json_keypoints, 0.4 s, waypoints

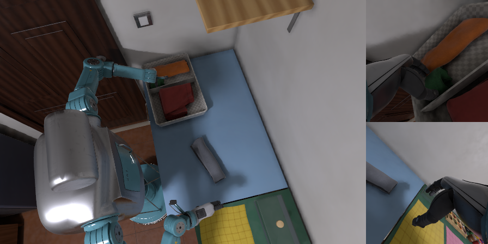R 406 -262 963, 27 0 -96, 96 0 27, 80, tips 15 -1 124, 21 94 126, 4 94 125. L 355 546 858, -1 -5 -100, -5 -100 5, 52, tips 15 -14 124, 21 -80 125, 4 -80 125. Base. Camera 363 -256 2044, 5 37 -93, 95 -32 -7
{"right": {"points": [373.3, -262.0, 1078.5, 357.5, -261.7, 949.4, 454.2, -261.7, 976.6], "thumb": [15.2, -1.3, 124.1], "index": [21.1, 94.4, 125.5], "middle": [4.3, 94.0, 124.9]}, "left": {"points": [356.1, 552.9, 977.8, 353.5, 510.6, 860.0, 357.0, 582.2, 856.1], "thumb": [15.2, -13.6, 124.2], "index": [20.9, -80.1, 125.2], "middle": [3.8, -80.5, 125.3]}, "base": [0.0, 0.0, 0.000]}

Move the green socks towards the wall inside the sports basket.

{"right": {"points": [373.5, -261.8, 1078.5, 357.6, -261.5, 949.4, 454.4, -261.5, 976.6], "thumb": [15.3, -1.0, 124.1], "middle": [4.3, 94.1, 124.8]}, "left": {"points": [357.0, 552.6, 957.3, 354.3, 510.3, 839.4, 357.9, 582.0, 835.5], "thumb": [15.3, -13.2, 124.3], "index": [20.9, -80.3, 125.2], "middle": [3.8, -80.6, 125.3]}, "base": [0.1, 0.0, 0.000]}
